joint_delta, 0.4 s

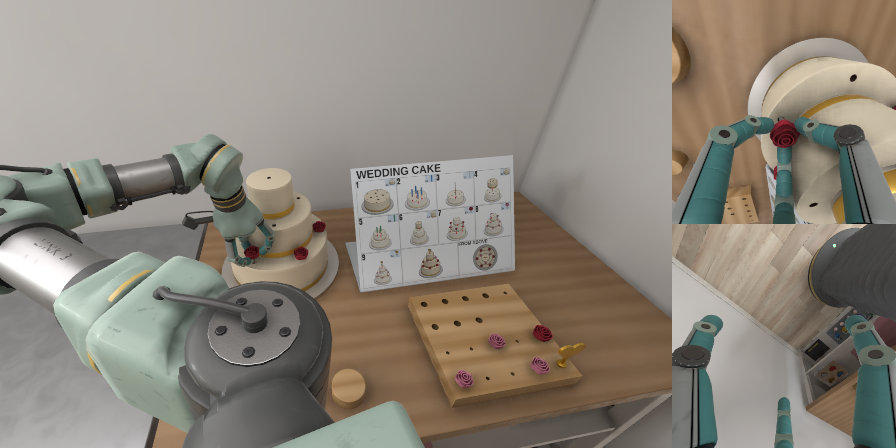R joints -18 130 29 110 -83 99 94, 385 -351 358, 0 0 -100, 0 100 0, 142, tips 0 -82 147, 71 41 147, -71 41 147. L joints 86 140 -93 118 -121 88 63, 56 638 142, 12 14 -98, -34 94 9, 28, tips 0 22 146, 19 -11 146, -19 -10 146. Torso joints 363. Base. Head 70 37. Camera 51 82 612, 27 75 -60, 94 -34 0

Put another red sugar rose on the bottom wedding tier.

L512499474499489484509485t500493497i491505495m509507496 B500500500 E499500
